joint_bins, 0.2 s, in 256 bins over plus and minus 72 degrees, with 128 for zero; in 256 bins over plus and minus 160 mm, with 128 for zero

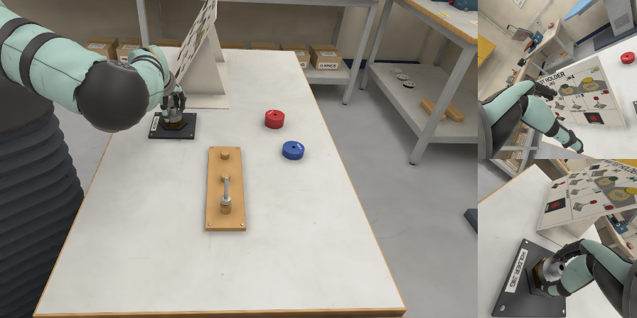R joints 38 75 -58 124 56 -55 60, 411 -240 41, -1 -1 -100, 90 43 -2, 41, tips 13 13 105, 20 67 105, 5 67 105. L joints 115 27 -75 92 110 -108 124, 460 -83 332, 0 0 -100, -100 0 0, 81, tips 13 10 103, 18 -89 104, 3 -90 105. Torso joints 303. Base. Camera 19 -908 525, 54 55 -64, 74 -67 5

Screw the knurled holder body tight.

124 115 133 133 123 80 188 82 128 129 128 128 128 128 128 128 128 128 128 128 128 128 128 128 255 128 128 128 128 128 128 128 128 128 128 128 128 128
